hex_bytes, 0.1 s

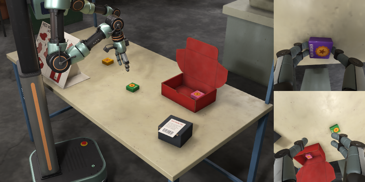R -83 826 1594, 16 99 6, -37 0 93, 60, tips 0 -39 145, 12 38 146, -12 38 146. L -142 1025 2334, 15 98 9, -54 0 84, 52, tips 0 37 146, 12 -32 147, -12 -32 147. Base. Camera 1048, -1 52 85, 100 3 0

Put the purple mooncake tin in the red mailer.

800800800800800800877800800800800800800800800800800800800800800800B7C8007F3800800800800800800800800800800
